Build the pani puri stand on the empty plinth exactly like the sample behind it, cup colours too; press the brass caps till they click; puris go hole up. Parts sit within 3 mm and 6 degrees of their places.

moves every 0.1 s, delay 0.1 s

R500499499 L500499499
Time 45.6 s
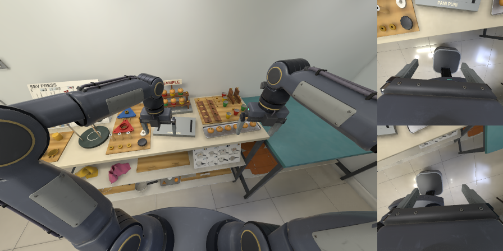C547 R561597331500600501600500495110e581537255 L469614345500600500600500495110e432537278 E503547

B500499503
B501496510
B503491520
B504486531
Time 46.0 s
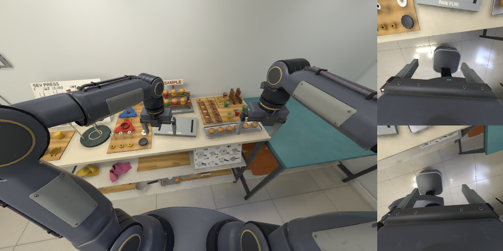C547 R562597331500600501600500495110e581537255 L469614345500600500600500495110e432537279 E503547

B506482540
B507479548
B508476556
B509473563
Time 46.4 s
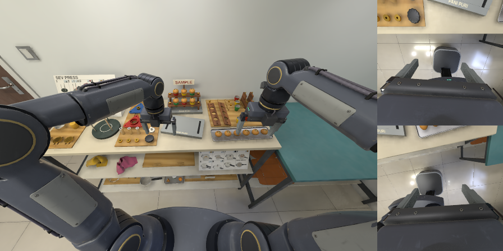C547 R561597331500600500600500495110e580537254 L469614345500600500600500495110e432537279 E503547

B510470570
B511469574
B512467578
R500500499 L500500499 B512467577
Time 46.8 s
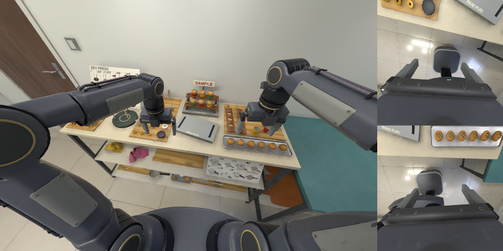C547 R561597332500600500600500495110e580537256 L469614345500600500600500495110e432537278 E503547

B512465580
B512466580
B512467577
B511469573
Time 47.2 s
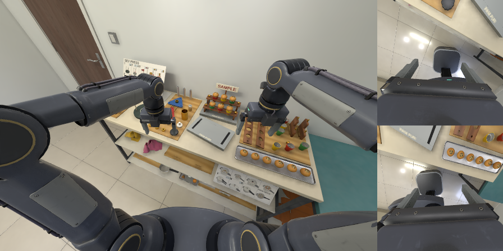C547 R561597331500600500600500495110e579537253 L469614345500600500600500495110e431537280 E503547

B510470570
B509474561
B508477555
B507480547
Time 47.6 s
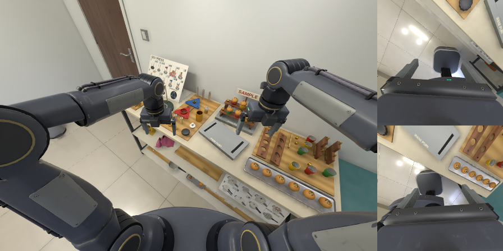C547 R561597331500600500600500495110e579537253 L469614345500600500600500495110e431537279 E503547

B505483539
B504487529
B503492519
B501497508
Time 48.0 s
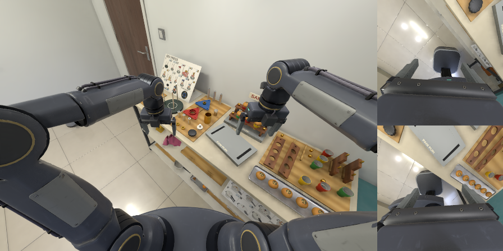C547 R561597331500600500600500495110e580537255 L469614345500600500600500495110e432537278 E503547

hold
hold
hold
hold
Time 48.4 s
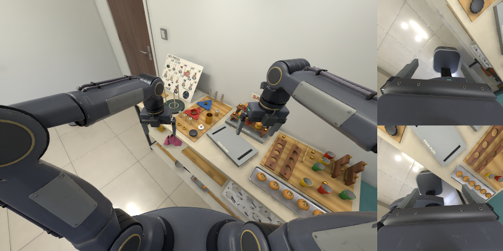C547 R561597331500600501600500495110e581537255 L469614345500600500600500495110e432537278 E503547

hold
E486501
E459503
E424505
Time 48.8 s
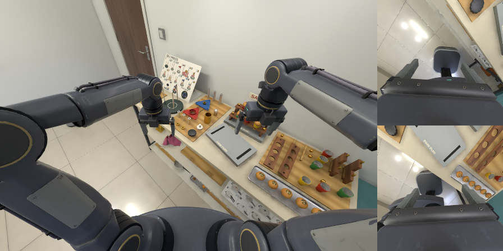C547 R559597333500600500600500498110e580537257 L466614344500600500600500497110e431537276 E502547

E394508
E379509
E380509
E399507
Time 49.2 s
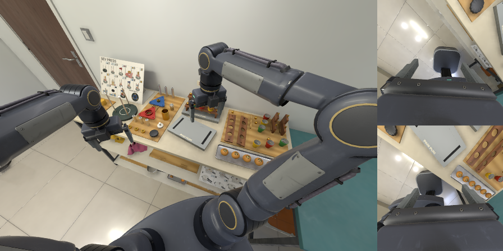C549 R509597349500600500591500541110e561536290 L420613319500600500591500541110e418536243 E476549

E433505
hold
hold
hold
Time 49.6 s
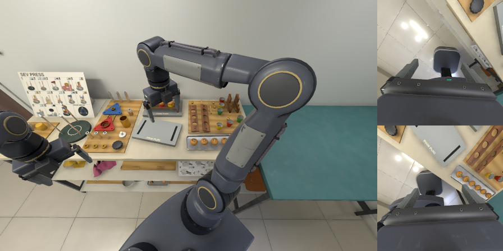C550 R475596347500600500576500565110e542536305 L399613293500600500576500565110e418536219 E459550

hold
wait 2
R511503509501502500496
R522508520502505501489
R532512530503506502500
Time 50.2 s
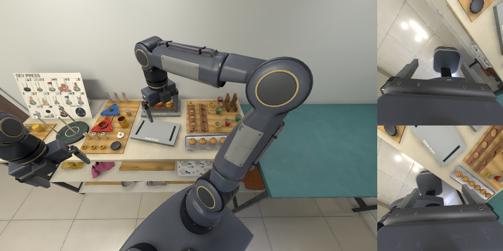C550 R476597348500600501576500565110e541536305 L398613292500600500575500566110e419536218 E459550

R537514535504507501486
R539514537504508501500
R538514537504508502493
R540514538504508502500
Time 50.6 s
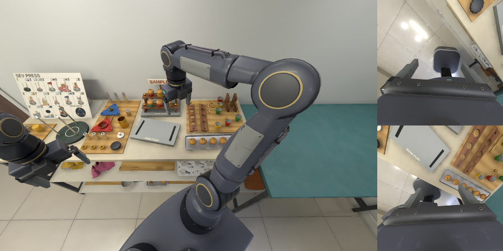C550 R490603363498600506582499557092e544536302 L398613292500600500575500566110e419536218 E459550

R538514537504508501494
R539514537504508501500
R539514537505508501493
R539514537505508501500
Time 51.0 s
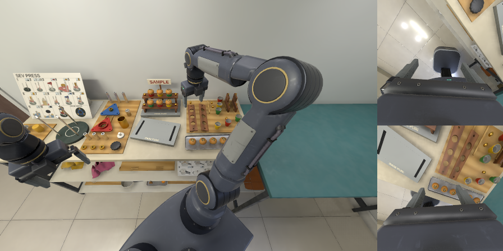C550 R507609380496599511589498546079e543536304 L398613292500600500575500566110e419536218 E459550

R538515537504508501493
R537514537504508501500
R538514537504508501493
R539514536504508501500
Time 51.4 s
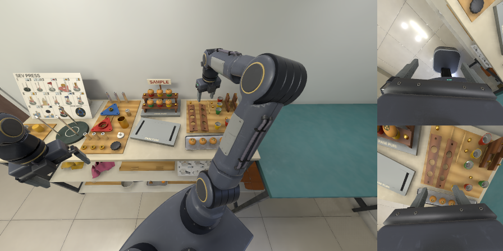C550 R524616397496598517594497535065e541539312 L398613292500600500575500566110e418536218 E459550

R539514536505508501494
R539514537505508501500
R538514537504508502493
R538514537504508502500
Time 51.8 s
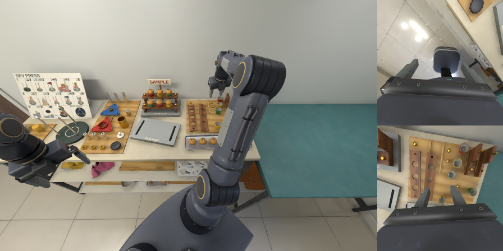C550 R543623416497597524598497522046e541547328 L398613292500600500575500566110e418536218 E459550

R538514537505508501494
R538514536504508501500
R538515536504507501494
R534518533504507501500
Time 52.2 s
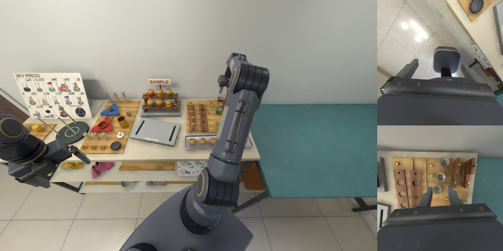C550 R558629430498596529599499511039e543556338 L398613292500600500575500566110e418536218 E459550

R529520528504507501500
R520519519503505501500
R510516510502503500500
R503509503
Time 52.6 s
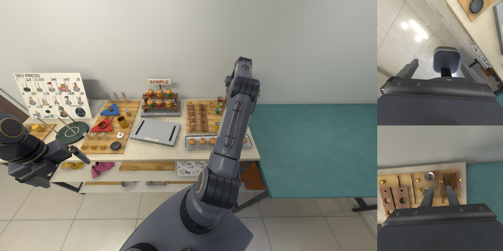C550 R571638442499594533600500502033e548571349 L398613292500600500575500566110e418536218 E459550

hold
hold
hold
hold
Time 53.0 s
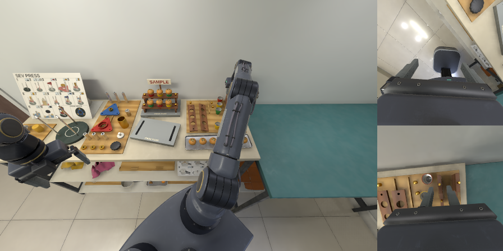C550 R572641444500594534600500500033e548573350 L398613292500600500575500566110e418536218 E459550

hold
R499498498
R499497498
hold
R500498498
hold
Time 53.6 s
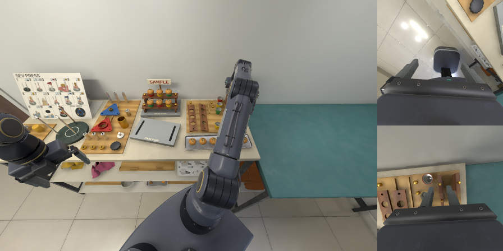C550 R572640444500594534600500501033e548573350 L398613292500600500575500566110e418536218 E459550

hold
R500512499500499500500
R500526500
R500532500
R500531499
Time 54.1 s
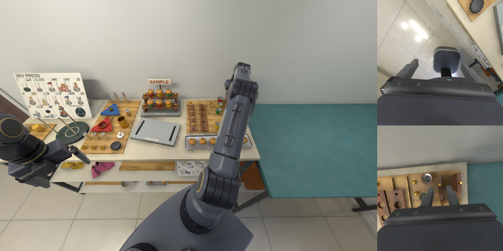C550 R572648444500594534600500501033e549576352 L398613292500600500575500566110e418536218 E459550

R500523499501500500500
R500517498
R500507499
hold
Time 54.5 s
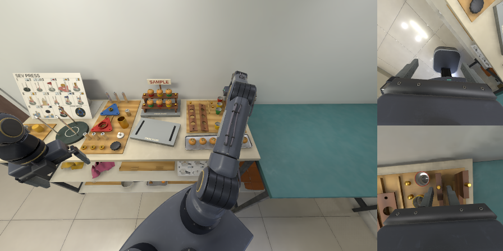C550 R572657444500594534600500501033e549578352 L398613292500600500575500566110e418536218 E459550

hold
R500498498500500500467
hold
hold
hold
